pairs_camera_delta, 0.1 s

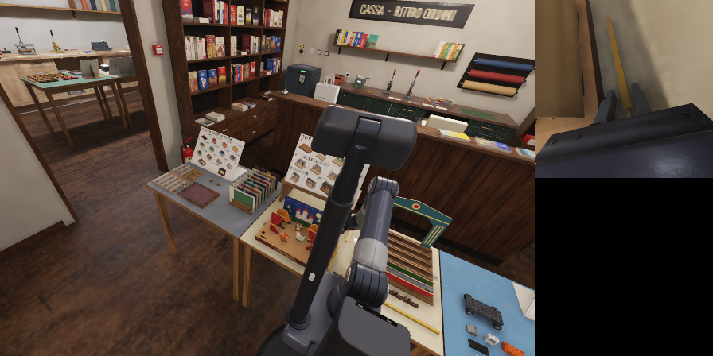R 334 299 1319, -66 31 68, 53 -46 72, 30. Base. Camera 972, 9 -81 -58

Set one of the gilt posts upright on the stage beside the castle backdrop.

position x=+1 y=+0 z=+0 grip=-30 | base forward=+0 left=+0 turn_left=+0.0
